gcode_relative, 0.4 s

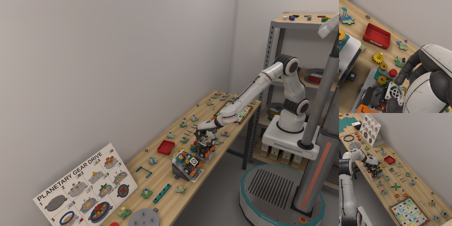R 450 496 92, 2 3 -100, 99 -10 1, 19, tips 24 38 155, 24 93 157, 9 64 89, -14 61 80, -31 59 72. Base. Camera -60 1421 1004, 54 -65 -54, -80 -60 -8

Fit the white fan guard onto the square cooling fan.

G91 G1 X-3.8 Y1.4 Z-6.6 A0.0 B-0.1 C1.7 S3.9
